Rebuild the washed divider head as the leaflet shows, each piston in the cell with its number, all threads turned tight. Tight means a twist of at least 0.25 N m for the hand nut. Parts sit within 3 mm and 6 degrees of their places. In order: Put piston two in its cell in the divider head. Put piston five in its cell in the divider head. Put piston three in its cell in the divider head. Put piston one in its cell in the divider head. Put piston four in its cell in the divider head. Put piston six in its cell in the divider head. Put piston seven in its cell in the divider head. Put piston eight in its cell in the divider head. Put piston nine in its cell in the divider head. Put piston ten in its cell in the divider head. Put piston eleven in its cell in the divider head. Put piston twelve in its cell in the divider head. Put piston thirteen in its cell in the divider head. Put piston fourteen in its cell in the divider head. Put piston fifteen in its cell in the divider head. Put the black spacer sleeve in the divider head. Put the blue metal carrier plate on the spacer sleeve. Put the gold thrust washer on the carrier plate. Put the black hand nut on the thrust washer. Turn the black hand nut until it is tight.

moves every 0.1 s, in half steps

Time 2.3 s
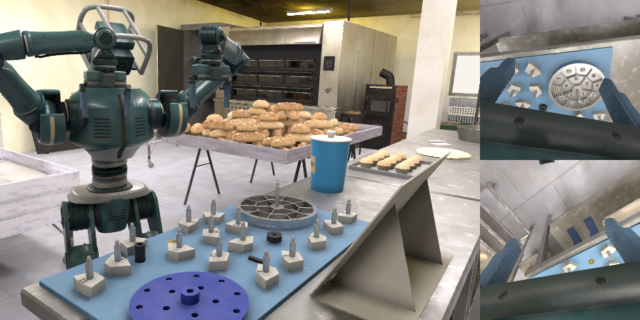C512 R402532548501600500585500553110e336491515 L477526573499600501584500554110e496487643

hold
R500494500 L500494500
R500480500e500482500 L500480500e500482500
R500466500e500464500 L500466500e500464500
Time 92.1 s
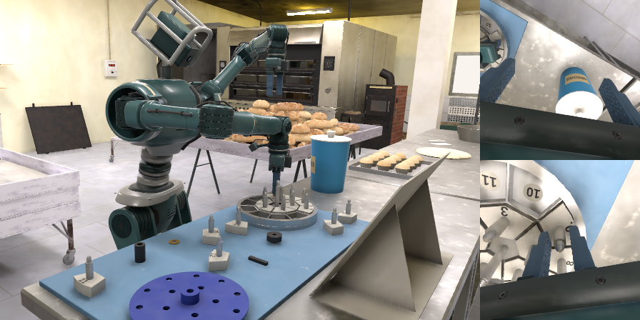C512 R532591566500600500517500599025e485528509 L532517627499600500536500593110e506478696

R505414490500508500515
R514412469500520500500
R526426444500530500500e483458483
R535456422500536500500
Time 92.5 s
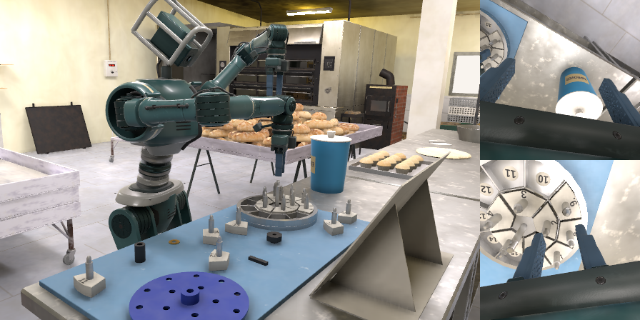C512 R535574560500600501530499595040e483520506 L532517627499600500536500593110e506478696

R542480411500536500500
R545496407500536502500
R545500403500536502500
R545502403498536500500
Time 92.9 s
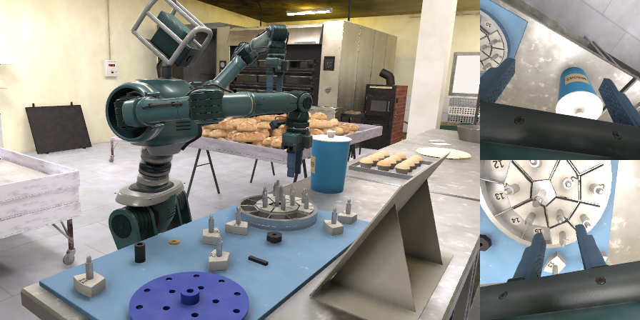C512 R543572541500600501554499584040e480519502 L532517627499600500536500593110e506478696

R545502403498536500500
R547502405498536500500
R547502405500536500500
R540502415500532500500
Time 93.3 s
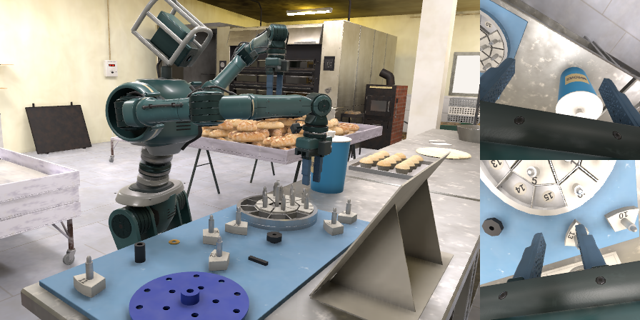C512 R553572521500600501574500568040e480520503 L532517627499600500536500593110e506478696

R535502424498526500500
R526500446498516498500
R516500469498508498500
R507500488
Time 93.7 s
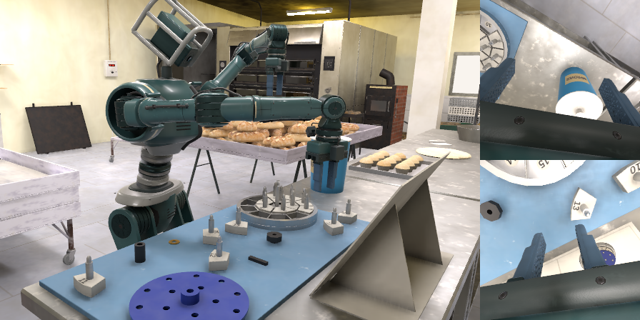C512 R557572509500600501582500557040e483521507 L532517627499600500536500593110e506478696

hold
hold
B500500501
B504504511
B511511528
